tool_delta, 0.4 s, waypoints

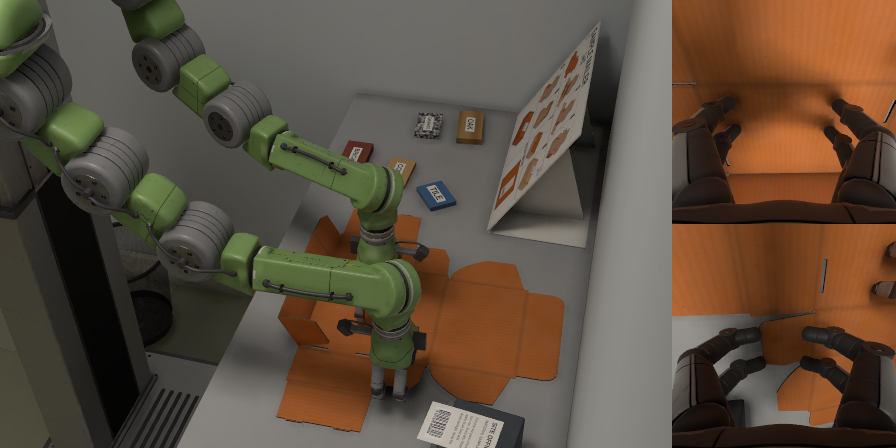R 49 1231 1049, 5 98 18, 25 -18 95, 39, tips 18 -29 132, 18 26 131, -18 25 131, -18 -29 132. L 26 1237 1241, 0 100 -1, -28 -1 -96, 106, tips 18 61 146, 18 -61 146, -18 -61 146, -18 59 147. Base. Camera 1253, -3 65 76, 100 4 0

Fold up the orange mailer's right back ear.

R500533479499501500482t500506498i500497500m500498499r500506498 L492497523501499500499t500500500i500501501m500506503r500506500 B500500500
